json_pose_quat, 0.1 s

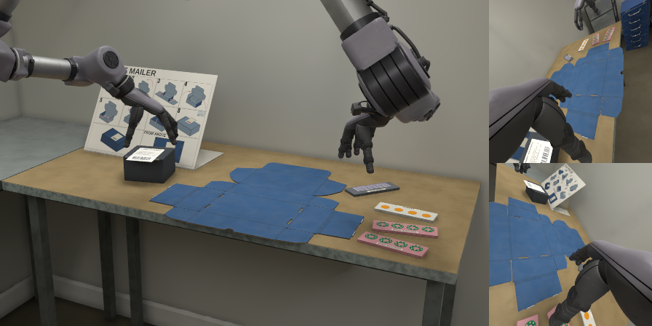R 339 -296 972, 0 0 -100, 70 71 0, 96, tips 15 -12 123, 26 105 124, 5 106 125, -16 106 122, -40 102 103. L 240 207 972, 0 0 -100, -71 71 0, 96, tips 15 12 123, 26 -105 124, 5 -106 125, -16 -106 122, -40 -102 103. Base. Camera -983 -657 1415, 85 42 -32, 44 -90 1
{"right": {"position": [0.339, -0.296, 0.972], "rotation": [0.000, 0.381, 0.925, 0.001], "gripper": 0.096, "thumb": [0.015, -0.012, 0.123], "index": [0.026, 0.105, 0.124], "middle": [0.005, 0.106, 0.125], "ring": [-0.016, 0.106, 0.122], "little": [-0.040, 0.102, 0.103]}, "left": {"position": [0.240, 0.207, 0.972], "rotation": [0.001, -0.383, 0.924, 0.001], "gripper": 0.096, "thumb": [0.015, 0.012, 0.123], "index": [0.026, -0.105, 0.124], "middle": [0.005, -0.106, 0.125], "ring": [-0.016, -0.106, 0.122], "little": [-0.040, -0.102, 0.103]}, "base": [0.000, 0.000, 0.000]}

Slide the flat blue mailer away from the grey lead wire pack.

{"right": {"position": [0.339, -0.296, 0.970]}, "left": {"position": [0.240, 0.207, 0.970]}}
